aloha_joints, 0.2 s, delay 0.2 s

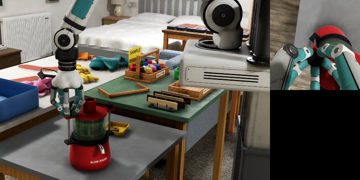R joints -7 41 111 0 28 156, 546 62 217, 0 0 -100, -86 -51 0, 22, tips 0 -19 147, 18 -6 146, 11 15 147, -11 16 146, -18 -6 146. Torso joints 839. Base. Camera 100 1291 712, 16 -94 -31, -98 -18 3
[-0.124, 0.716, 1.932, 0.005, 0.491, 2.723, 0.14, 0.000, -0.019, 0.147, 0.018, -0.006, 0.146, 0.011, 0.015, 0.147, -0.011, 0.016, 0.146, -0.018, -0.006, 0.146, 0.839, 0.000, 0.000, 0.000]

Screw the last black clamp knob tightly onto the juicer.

[-0.124, 0.714, 1.931, 0.002, 0.494, 2.977, 0.04, 0.000, -0.009, 0.142, 0.007, -0.001, 0.140, 0.002, 0.004, 0.139, -0.004, 0.004, 0.139, -0.005, -0.003, 0.139, 0.840, 0.000, 0.000, 0.000]
